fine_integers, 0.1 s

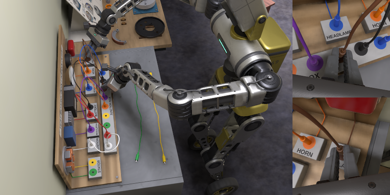R 620 -341 69, 62 26 -74, 38 -92 0, 10. L 575 -130 68, 55 -38 -74, -57 -82 0, 10. Base. Camera 600 775 1174, -14 -58 -81, -97 24 -1
61987,-34099,6852,-27563,-5514,-10576,962,57543,-12990,6798,26224,-8164,10039,1032,0,0,0

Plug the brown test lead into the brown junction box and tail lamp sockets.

61879,-34143,6048,-27574,-5497,-10514,39,57533,-12942,6113,26311,-8224,10000,31,3,0,0
